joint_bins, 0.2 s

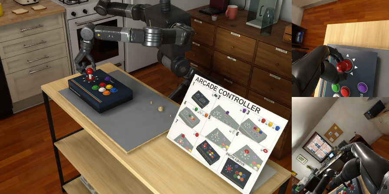R joints 94 52 -25 133 -116 70 -52, 396 -115 468, 34 94 -3, 93 -33 16, 96, tips 15 -12 123, 21 106 124, 4 106 125, -13 107 122, -28 104 102. L joints 117 28 -105 65 108 -78 -2, 602 180 118, -31 22 -93, -75 54 38, 37, tips 15 -21 125, 24 -73 125, 6 -73 125, -10 -40 65, -22 -39 58. Torso joints 202. Camera 1039 1645 909, -39 -75 -54, -89 46 0

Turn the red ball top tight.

130 127 128 127 129 129 128 255 128 128 128 128 128 128 128 128 128 128 128 128 128 128 128 142 127 107 140 121 131 223 99 128 128 128 128 128 128 128 128 128 128 128 129 129 128 129 127
